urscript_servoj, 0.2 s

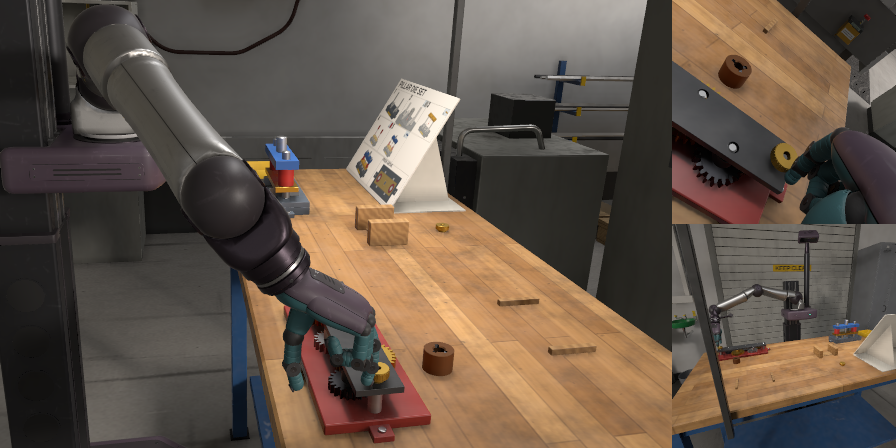R joints 84 78 26 35 12 61 -84, 331 -640 69, 0 -1 -100, 100 -2 0, 41, tips 15 8 125, 12 85 125, 6 43 74, -10 40 66, -21 39 60. Torso joints 762. Base. Camera 183 -1252 447, 22 93 -31, 98 -22 4
servoj([1.4688, 1.3537, 0.4611, 0.6120, 0.2103, 1.0614, -1.4679])
rq_move(146)
set_thumb([0.015, 0.008, 0.125])
set_index([0.012, 0.085, 0.125])
set_middle([0.006, 0.043, 0.074])
set_ring([-0.010, 0.040, 0.066])
set_little([-0.021, 0.039, 0.060])
set_torso([0.762])
set_base([0.000, 0.000, 0.0000])

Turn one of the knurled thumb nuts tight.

servoj([1.4842, 1.3035, 0.4700, 0.7348, 0.2153, 1.0071, -1.4817])
rq_move(154)
set_index([0.015, 0.080, 0.125])
set_ring([-0.010, 0.040, 0.065])
set_little([-0.021, 0.038, 0.059])
set_base([0.000, 0.000, 0.0009])
